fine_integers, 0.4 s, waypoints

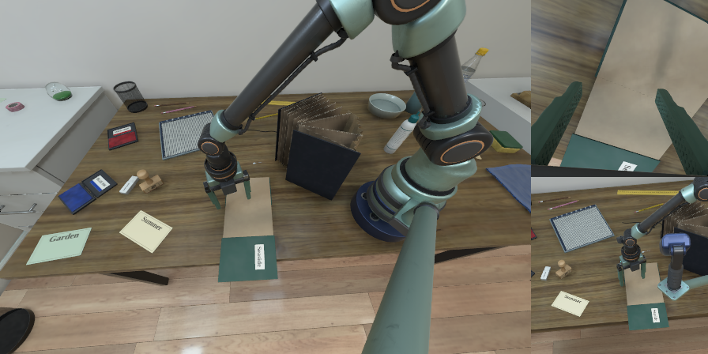R 292 332 38, -1 -1 -100, -30 -95 1, 80. Camera 37 414 497, 46 -37 -81, -62 -78 0
29238,33205,3845,30917,-4789,-130,8000

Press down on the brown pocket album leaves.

29240,33206,2833,30917,-4788,-107,8000
